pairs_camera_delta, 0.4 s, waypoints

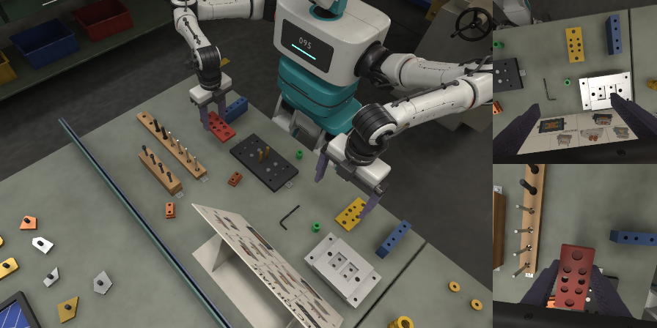R -109 -143 1139, -1 58 82, 74 -54 40, 56. L 234 76 833, -1 58 82, 67 61 -42, 128. Base. Camera 983, 1 -58 -82

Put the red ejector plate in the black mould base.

R: position x=+151 y=+64 z=-25 rotation rx=-0.3 ry=+0.3 rz=-0.3 grip=-10 | L: position x=+0 y=+0 z=+0 rotation rx=+0.0 ry=-0.1 rz=+0.0 | base forward=+0 left=+0 turn_left=+0.0
